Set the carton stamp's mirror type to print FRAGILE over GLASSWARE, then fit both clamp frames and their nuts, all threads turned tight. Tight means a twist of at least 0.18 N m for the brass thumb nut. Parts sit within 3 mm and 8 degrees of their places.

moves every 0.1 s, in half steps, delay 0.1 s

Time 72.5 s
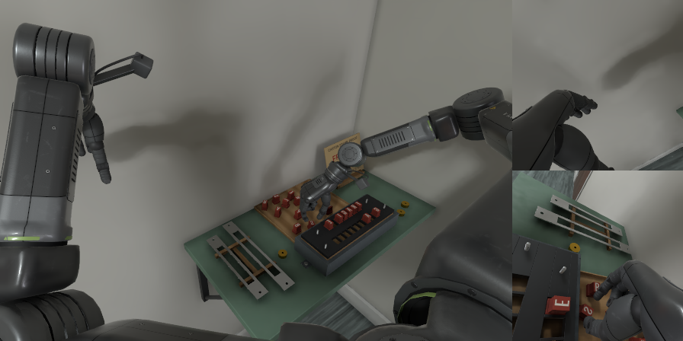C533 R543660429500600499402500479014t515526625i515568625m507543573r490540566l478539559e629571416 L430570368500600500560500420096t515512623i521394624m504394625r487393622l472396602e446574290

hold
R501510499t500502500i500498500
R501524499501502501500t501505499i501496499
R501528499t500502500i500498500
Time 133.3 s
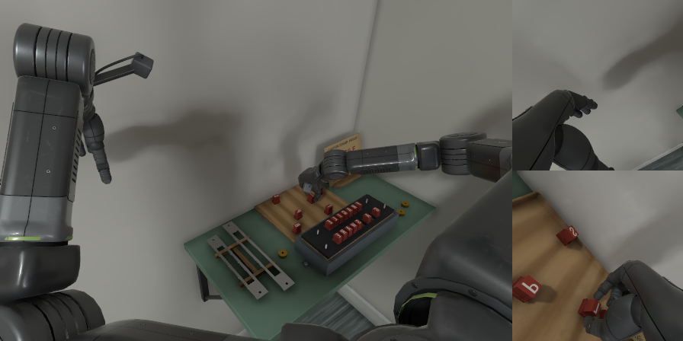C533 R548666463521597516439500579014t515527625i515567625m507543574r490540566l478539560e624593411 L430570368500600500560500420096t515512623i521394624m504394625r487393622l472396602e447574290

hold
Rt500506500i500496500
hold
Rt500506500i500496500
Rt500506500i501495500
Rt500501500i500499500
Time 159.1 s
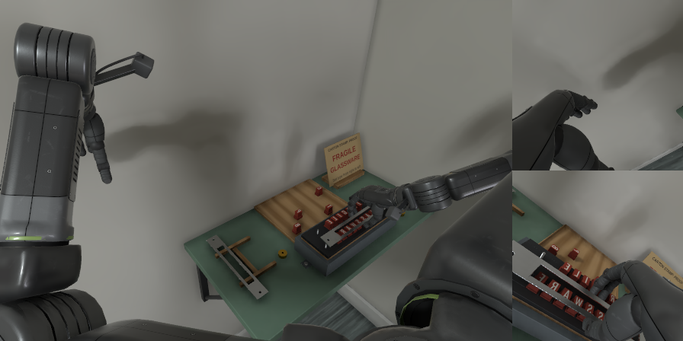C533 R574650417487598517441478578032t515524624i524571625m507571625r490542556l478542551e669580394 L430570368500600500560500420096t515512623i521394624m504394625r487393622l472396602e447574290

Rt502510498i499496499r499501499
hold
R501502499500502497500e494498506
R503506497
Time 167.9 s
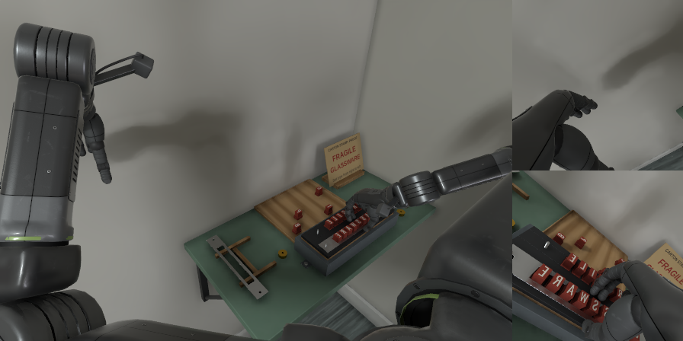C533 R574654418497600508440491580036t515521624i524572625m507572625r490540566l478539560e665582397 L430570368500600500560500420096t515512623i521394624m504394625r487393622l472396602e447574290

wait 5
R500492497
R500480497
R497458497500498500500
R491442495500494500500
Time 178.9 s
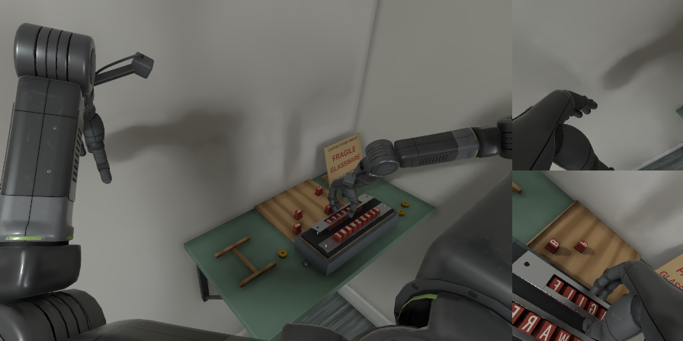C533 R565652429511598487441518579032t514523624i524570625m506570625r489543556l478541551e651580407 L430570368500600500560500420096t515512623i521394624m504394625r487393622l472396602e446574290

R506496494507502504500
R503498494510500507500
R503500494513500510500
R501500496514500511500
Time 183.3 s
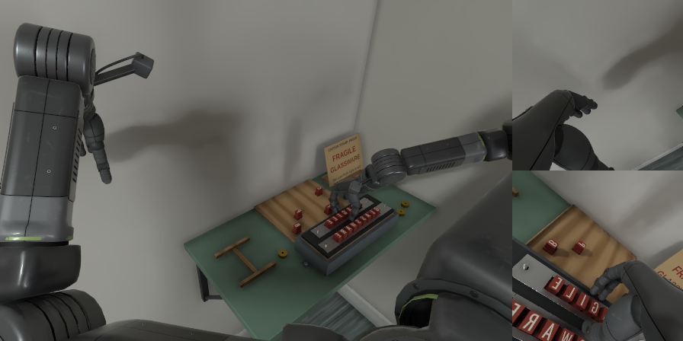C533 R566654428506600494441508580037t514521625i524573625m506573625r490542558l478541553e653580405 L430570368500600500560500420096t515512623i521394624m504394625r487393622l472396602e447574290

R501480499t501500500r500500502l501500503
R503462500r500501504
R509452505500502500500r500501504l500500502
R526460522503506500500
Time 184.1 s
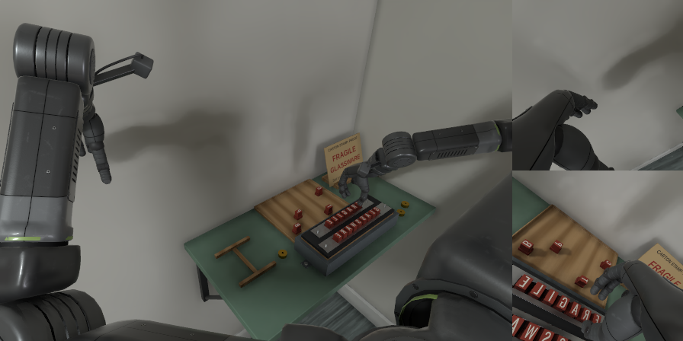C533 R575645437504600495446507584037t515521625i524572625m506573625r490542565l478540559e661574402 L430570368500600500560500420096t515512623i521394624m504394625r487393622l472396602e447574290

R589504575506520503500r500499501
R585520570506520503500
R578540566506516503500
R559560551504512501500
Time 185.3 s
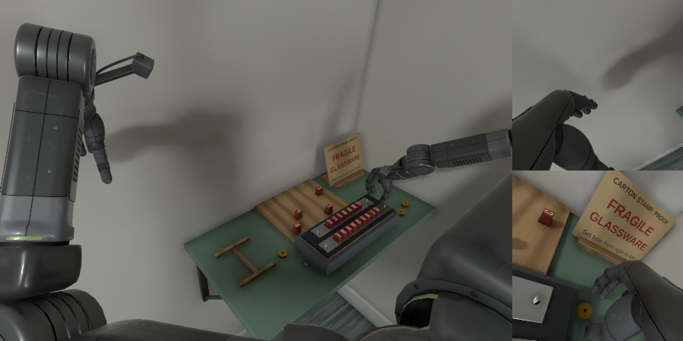C533 R603663461500600500465500594037t515521625i524572625m506573625r490540566l479540560e666574398 L430571368500600500560500420096t515512623i521394624m504394625r487393622l472396602e447574290

R497526497
R499532496
R500526497
R501514499
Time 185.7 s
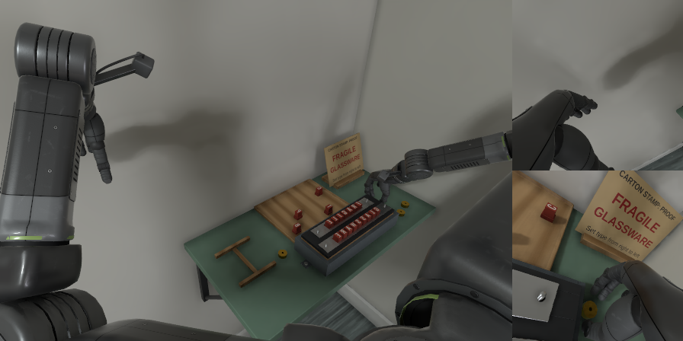C533 R602668460500600500465500594036t515521625i524572625m506572625r490540566l479540560e665576399 L430570368500600500560500420096t515512623i521394624m504394625r487393622l472396602e447574290

hold
hold
Rt500504500i500498500m500497500
R499498499t500506500i500495500m500495500
Rm500495500
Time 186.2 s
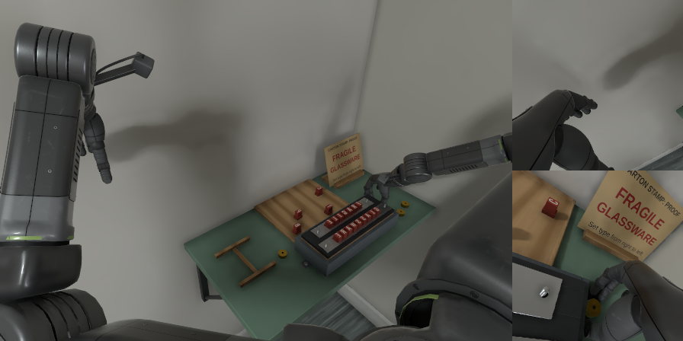C533 R602670460500600500465500594035t515522625i524572625m506571625r490540566l479540560e664577399 L430570368500600500560500420096t515512623i521394624m504394625r487393622l472396602e447574290

Rt500506500i500495500m500495500
Rt500506500i500495500m500495500
Rt500506500m500495500
Rt500506499i500495500m500495500
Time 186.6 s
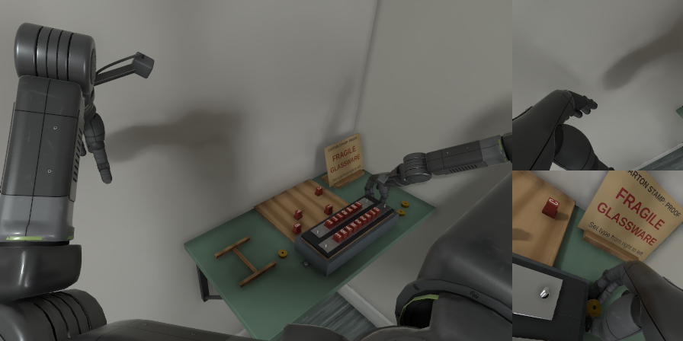C533 R602670460500600500465500594023t515528625i524566625m506565626r490540566l479540560e664577399 L430570368500600500560500420096t515512623i521394624m504394625r487393622l472396602e447574290

Rt500502499i500495500m500499499
Rt500507498i499498499m500497498r500500499
Rt501514496i499496498m500495497r500500497l500500498
Rt502521494i499494498m500492497
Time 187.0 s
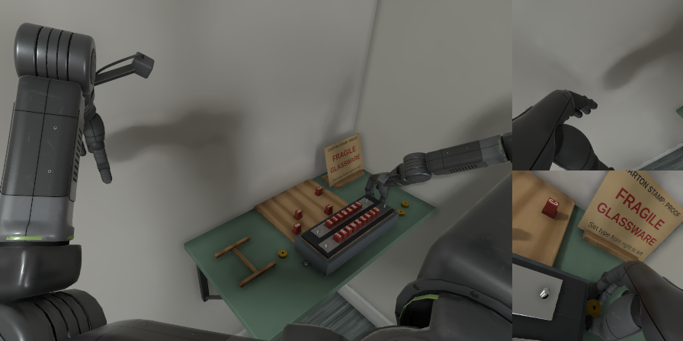C533 R602670461500600500465500594020t515528625i524563626m506563625r490540566l479540560e664577399 L430570368500600500560500420096t515512623i521394624m504394625r487393622l472396602e447574290

Ri499492498r500500497l501500497
R500496497m499491497r500500497
R500486497i498491497r500500497l501500498
R499470496r500500497l500500498
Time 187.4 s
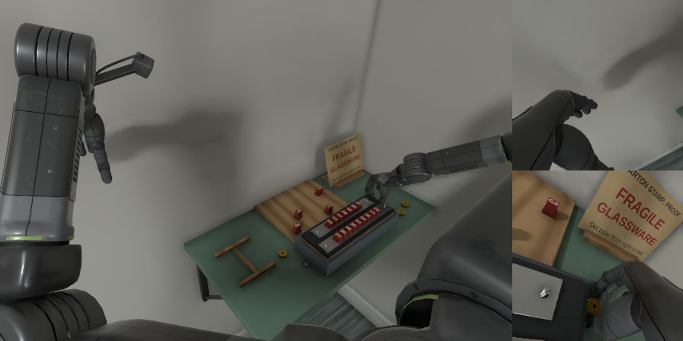C533 R602670460500600500465500594017t515531624i524564626m506563625r490540563l479540557e664577399 L430570368500600500560500420096t515512623i521394624m504394625r487393622l472396602e447574290

R491444492503498500500r500500497l500500498
R481422479501494501500
R464410457500490500500t501518494r500501497l500501498
R449414440499488499500
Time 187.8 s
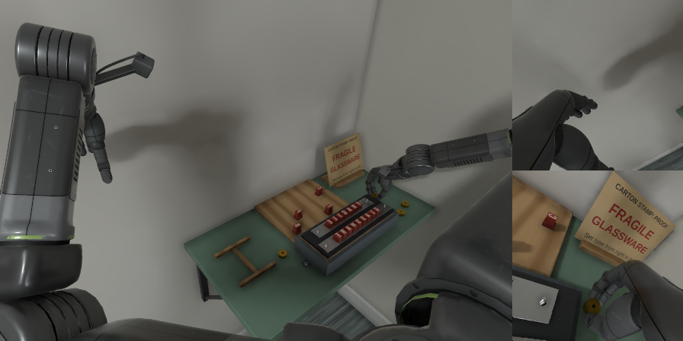C533 R600660459500600501463499593017t515531625i523564625m505561625r490540559l479540554e667573397 L430570368500600500560500420096t515512623i521394624m504394625r487393622l472396602e447574290

R445432436500488500500
R452458446500490500500m500493497r500501498l500501498
R470482465500494500500
R484496482
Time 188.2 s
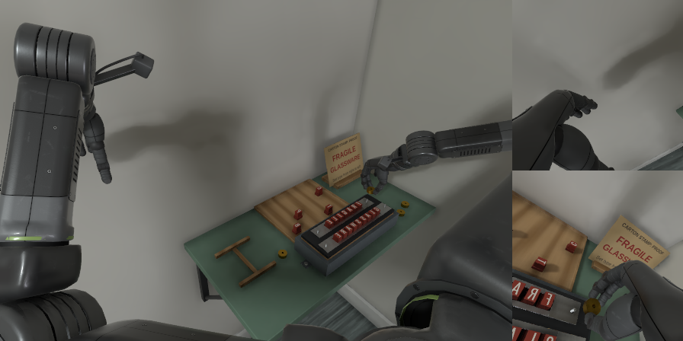C533 R590646447500600501456499590016t515531624i523564625m505561625r490541557l478541552e670569396 L430570368500600500560500420096t515512623i521394624m504394625r487393622l472396602e447574290

Ri499490497r499502499
R500500497
hold
hold
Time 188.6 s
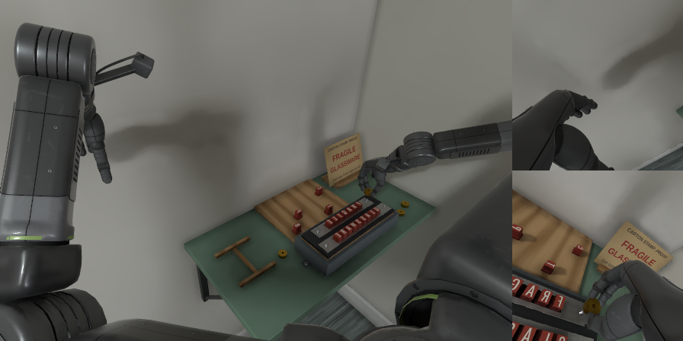C533 R588646445500600501455499589016t515531624i524564625m505562625r490543556l478542551e669570396 L430570368500600500560500420096t515512623i521394624m504394625r487393622l472396602e447574290

R503512497500498503500
R504524499500498506500
R504524499
R500514497
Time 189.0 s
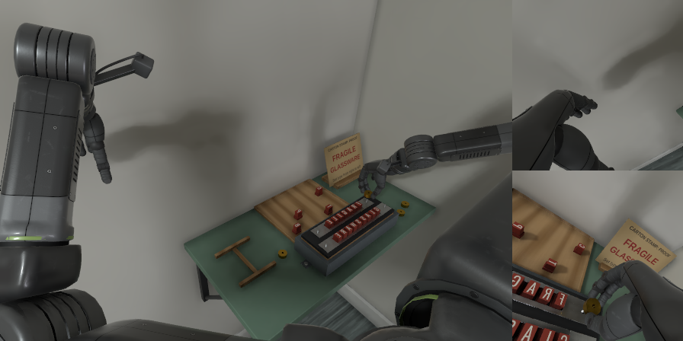C533 R589649445498600500454499589016t515531624i524564625m505562625r490543556l478542551e669570396 L430570368500600500560500420096t515512623i521394624m504394625r487393622l472396602e447574290

R500510497
R500510497
R500508497
R500506497
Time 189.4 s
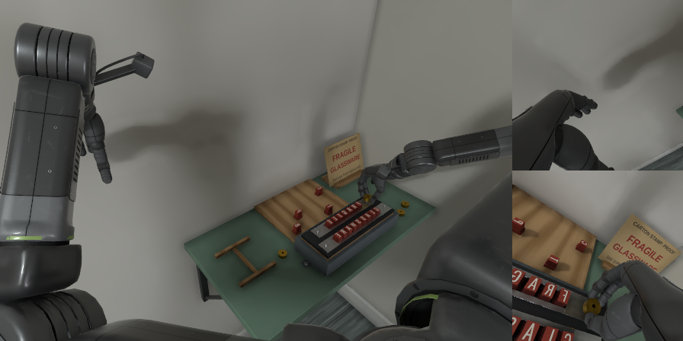C533 R589652445497600500454499589016t515531624i524564625m505562625r490543556l478542551e669571396 L430570368500600500560500420096t515512623i521394624m504394625r487393622l472396602e447574290

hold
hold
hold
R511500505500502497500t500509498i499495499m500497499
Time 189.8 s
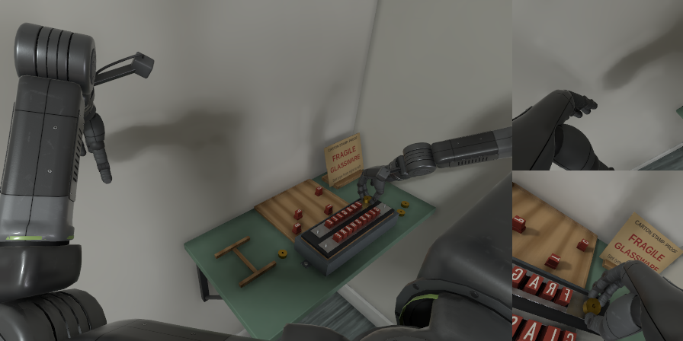C533 R589653445497600500454498589016t515531624i524564625m505562625r490543556l478542551e668572397 L430570368500600500560500420096t515512623i521394624m504394625r487393622l472396602e447574290

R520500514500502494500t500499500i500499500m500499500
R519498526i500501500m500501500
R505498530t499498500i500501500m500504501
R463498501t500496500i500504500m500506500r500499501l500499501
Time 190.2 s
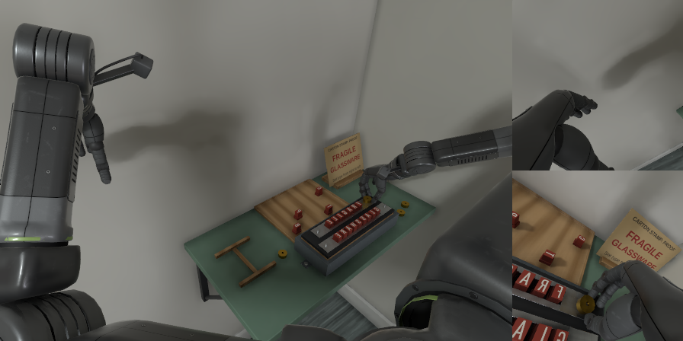C533 R591653447500600500455500589016t515531624i524564626m505560625r490543556l478542551e668572397 L430570368500600500560500420096t515512623i521394624m504394625r487393622l472396602e446574290

R434498470i500502500r500499502l500499504e465518525
R452496446t504498500
R490494444t511504500r500500502l501499502
R548498479r500499502l501500501
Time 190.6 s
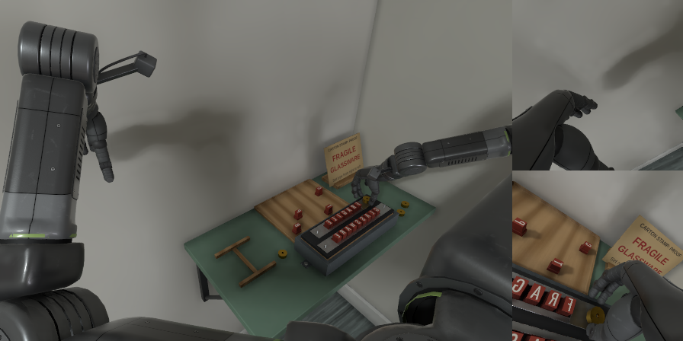C533 R584653444500600500455500589029t511523625i524567626m506566625r490542558l478540554e664574400 L431570368500600500560500420096t515512623i521394624m504394625r487393622l472396602e447574290

R573498520t501502500r500498503l501500501
R550500546m500493499l500500502
R505500549i498495499r500500502
R451498517t499500500i499496499m500499500r500500502
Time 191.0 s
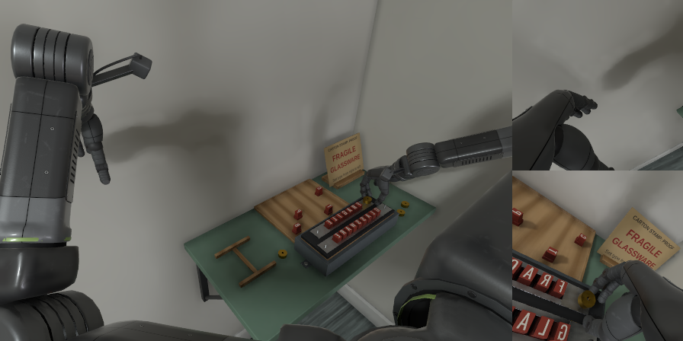C533 R593653446500600500455500589027t516527624i525570626m506567625r490540561l478540556e670570396 L430570368500600500560500420096t515512623i521394624m504394625r487393622l472396602e446574290

R427498475i499499500r500500502l501500501
R451498447m500501500r500500502l501500501
R493496444t509507500r500500502
R551498482500500500500r500500502l500500501
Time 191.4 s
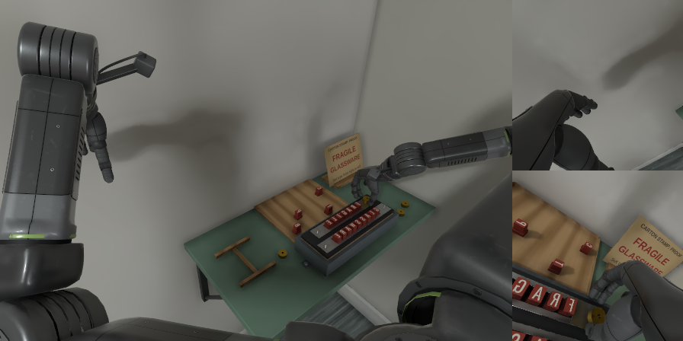C533 R583654444500600500455500589028t512523625i523566625m506566625r490540563l478540557e665574399 L431570368500600500560500420096t515512623i521394624m504394625r487393622l472396602e447574290

R574498521t501501500r500500502
R553500548m500494498l500499501
R505500549m500495499
R449498515i500497499m500499500
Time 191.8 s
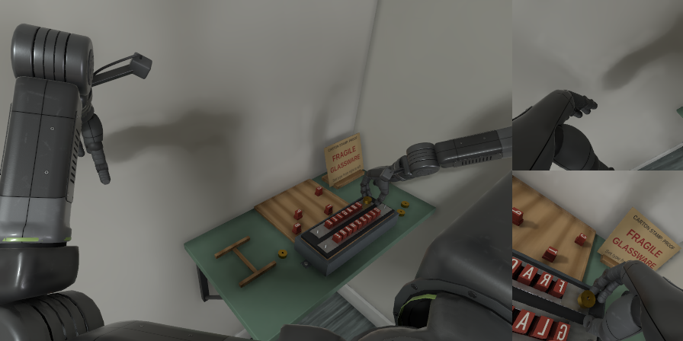C533 R593654446500600500454500589026t515527625i524569626m506567625r490540565l478540558e670570396 L430570368500600500560500420096t515512623i521394624m504394625r487393622l472396602e446574290

R426498473r500500501l501500501
R452496446
R495494445t509507499
R551498482
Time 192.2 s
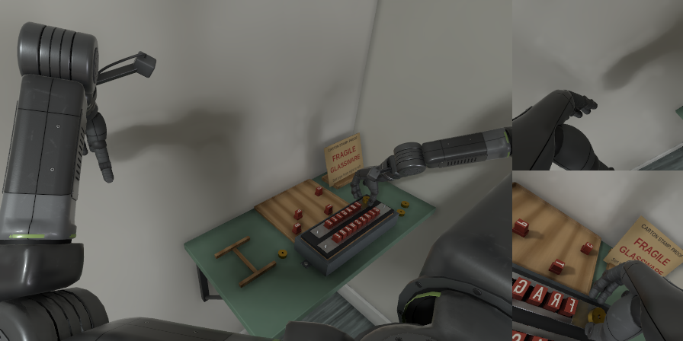C533 R583654444500600500454500589028t513523625i524566625m506566625r490540566l479539559e665575399 L431570368500600500560500420096t515512623i521394624m504394625r487393622l472396602e447574290

R574498521t501501500
R552502547
R505502549t499500500m500495498
R449498515m500499500e465520528
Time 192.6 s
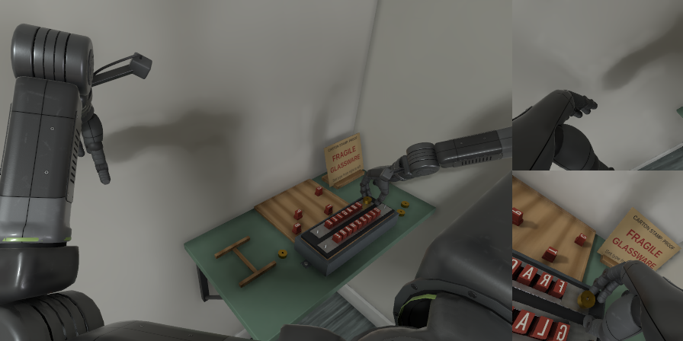C533 R593654446500600500454500589026t516527624i524569626m506567626r490540566l479539559e670571395 L430570368500600500560500420096t515512623i521394624m504394625r487393622l472396602e446574290

R427498475e462522528
R454496447
R493494444t510507500
R549496481
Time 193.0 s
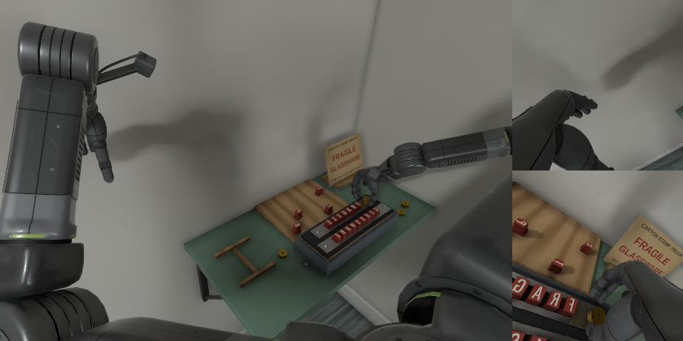C533 R584654444500600500454500589028t512523624i524566625m506566626r490540566l479539559e665574399 L431570368500600500560500420096t515512623i521394624m504394625r487393622l472396602e447574290

R573498520t501501500
R552502547m499494498
R505502549m500495498
R451498517m500499499
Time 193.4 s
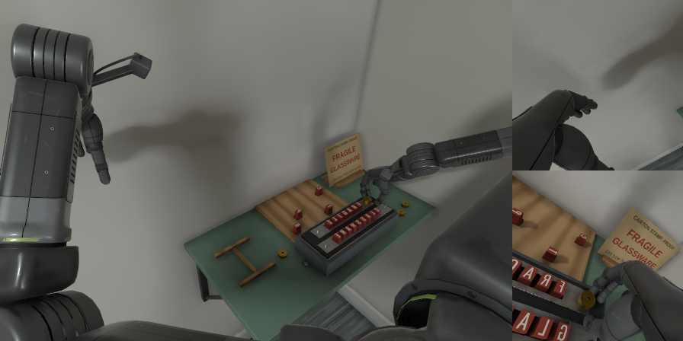C533 R593654446500600500454500589026t515528624i524569626m506567626r490540566l479539559e670570396 L430570368500600500560500420096t515512623i521394624m504394625r487393622l472396602e446574290

R427498475
R452496446
R493494444t510507500
R549496481
